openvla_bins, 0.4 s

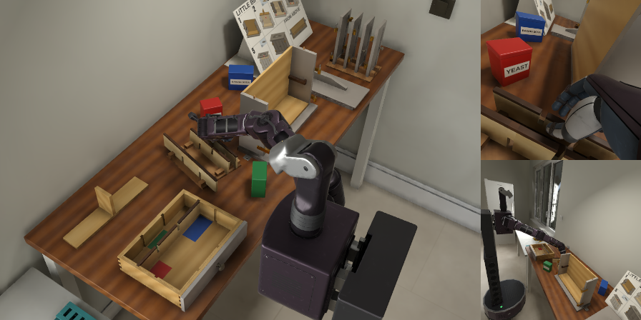R -80 -76 1906, -26 43 86, 76 -46 46, 17, tips 13 24 105, 20 54 105, 5 54 105, -8 34 55, -18 33 50. Base. Camera 1396, 2 -69 -72

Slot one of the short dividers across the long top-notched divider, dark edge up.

128 137 137 128 128 128 54 128 128 128 128 128 128 128 128 128 128 128 128 128 128 128 128 128 128
